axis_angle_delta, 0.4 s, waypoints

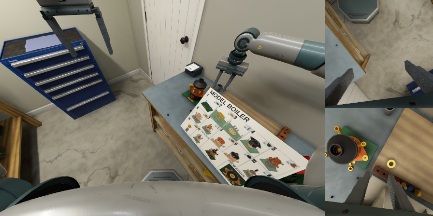R 612 -344 209, 1 0 -100, -55 -84 -1, 44. L 566 275 443, 0 0 -100, -16 99 0, 128. Base. Camera 129 -1 656, 59 0 -80, 0 -100 0

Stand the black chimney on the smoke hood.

right position: -13.4 -9.1 -3.3; rotation: 0.00 0.17 0.99 4.8
left position: 0.0 0.0 0.0
base: 0.0 0.0 0.0
